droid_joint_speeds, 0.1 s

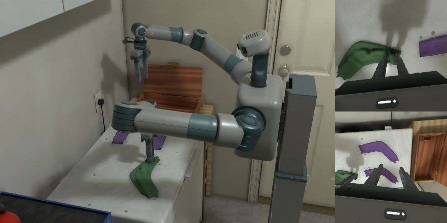R joints 111 39 -93 78 -76 103 -129, 677 -300 1136, 0 0 -100, -19 -98 0, 62. L joints 103 22 -113 114 94 -68 94, 515 56 884, 0 0 -100, 8 -100 0, 30. Torso joints 670. Base. Camera 5 1402 1854, 27 -85 -45, -96 -29 -2

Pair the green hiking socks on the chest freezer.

[0.00, 0.00, 0.00, 0.01, 0.00, 0.00, 0.02, 0.52, 0.19, 0.00, 0.18, 0.02, 0.26, -0.16, 0.15, 0.60, 0.001, 0.000, 0.000, 0.00]
